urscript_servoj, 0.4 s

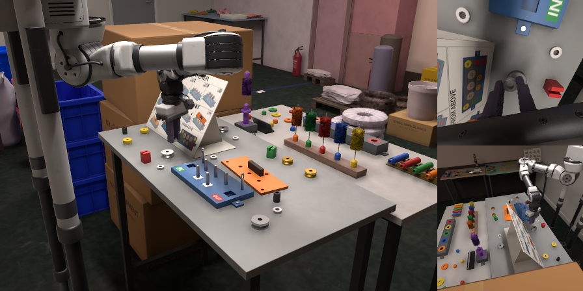R joints 51 97 -106 141 -98 74 155, 526 88 70, 0 0 -100, -90 -43 0, 22. Torso joints 681. Base. Camera -27 -1035 550, 50 78 -38, 84 -55 0
servoj([0.8917, 1.6944, -1.8540, 2.4607, -1.7138, 1.2933, 2.6978])
rq_move(205)
set_torso([0.681])
set_base([0.000, 0.000, 0.0000])

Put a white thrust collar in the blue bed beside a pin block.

servoj([1.2217, 1.7625, -1.8253, 2.4771, -1.6490, 1.2648, 2.6196])
rq_move(255)
